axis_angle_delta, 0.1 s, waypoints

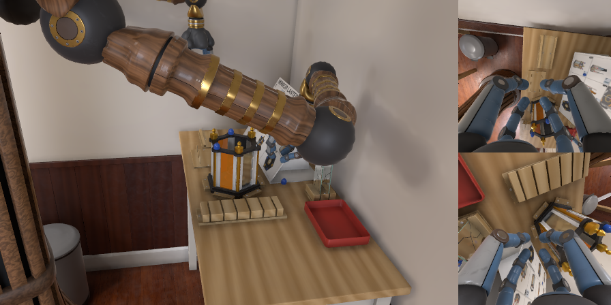R 686 -115 156, -13 34 -93, 3 94 34, 33, tips 0 -26 179, 27 0 179, 0 27 179, -26 0 178. L 677 346 301, 0 -1 -100, 92 40 0, 39, tips 0 29 179, 29 0 179, 0 -29 179, -29 0 178. Camera -123 -893 694, 55 71 -44, 80 -61 3

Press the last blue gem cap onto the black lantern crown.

right position: -0.1 -0.6 -4.9; rotation: 0.82 -0.02 0.57 2.7; thumb: 0.0 -0.1 0.0; index: 0.1 0.0 0.0; middle: 0.0 0.0 -0.1; ring: 0.0 0.0 0.0
left position: 0.0 0.0 0.0; rotation: 0.69 0.72 -0.09 0.1; gripper: 3.9; thumb: 0.0 0.0 0.0; index: 0.0 0.0 0.0; middle: -0.1 0.0 0.0; ring: -0.1 0.0 0.0
